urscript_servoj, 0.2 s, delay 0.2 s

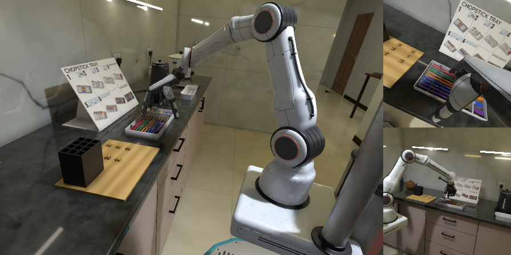R joints 31 22 96 22 60 -75, 626 -181 929, -13 20 -97, 98 20 -9, 100, tips 21 -16 175, 22 148 176, 9 62 105, -14 57 94, -30 55 84. Torso joints 440. Base. Camera 162 647 1309, 31 -85 -42, -92 -37 9
servoj([0.5335, 0.3774, 1.6727, 0.3914, 1.0480, -1.3068])
rq_move(68)
set_thumb([0.021, -0.016, 0.175])
set_index([0.022, 0.148, 0.176])
set_middle([0.009, 0.062, 0.105])
set_ring([-0.014, 0.057, 0.094])
set_little([-0.030, 0.055, 0.084])
set_torso([0.440])
set_base([0.000, 0.000, 0.0000])

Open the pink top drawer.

servoj([0.5841, 0.3333, 1.6635, 0.3523, 1.1424, -1.2463])
rq_move(101)
set_thumb([0.021, -0.002, 0.177])
set_index([0.021, 0.133, 0.178])
set_ring([-0.014, 0.057, 0.093])
set_little([-0.030, 0.056, 0.084])
